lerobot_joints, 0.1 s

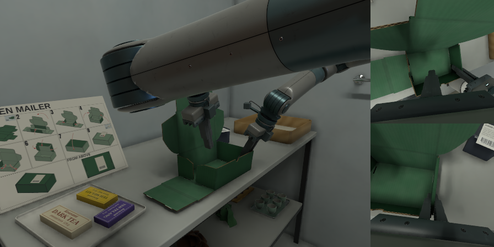R joints 79 49 -114 117 38 -61 89, 595 -259 795, 44 1 -90, -2 -100 -2, 9. L joints 74 16 -85 88 80 -67 67, 632 -85 889, 4 -40 -92, -5 -92 39, 0. Torso joints 734. Base. Camera 160 586 1161, 63 -74 -24, -76 -65 1
{"right_j1.pos": 79.1, "right_j2.pos": 49.0, "right_j3.pos": -113.7, "right_j4.pos": 116.8, "right_j5.pos": 38.4, "right_j6.pos": -60.7, "right_j7.pos": 89.0, "right_grip.pos": 7, "left_j1.pos": 74.3, "left_j2.pos": 16.0, "left_j3.pos": -84.9, "left_j4.pos": 87.5, "left_j5.pos": 80.2, "left_j6.pos": -67.0, "left_j7.pos": 67.5, "left_grip.pos": 0, "t1.pos": 734.1, "forward.pos": 0.0, "left.pos": 0.0, "turn_left.pos": 0.0}

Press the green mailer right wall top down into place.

{"right_j1.pos": 78.9, "right_j2.pos": 49.2, "right_j3.pos": -113.7, "right_j4.pos": 116.8, "right_j5.pos": 37.8, "right_j6.pos": -60.4, "right_j7.pos": 89.2, "right_grip.pos": 4, "left_j1.pos": 74.8, "left_j2.pos": 6.8, "left_j3.pos": -85.6, "left_j4.pos": 78.6, "left_j5.pos": 78.2, "left_j6.pos": -65.9, "left_j7.pos": 68.4, "left_grip.pos": 0, "t1.pos": 734.0, "forward.pos": -0.1, "left.pos": 0.0, "turn_left.pos": 0.0}
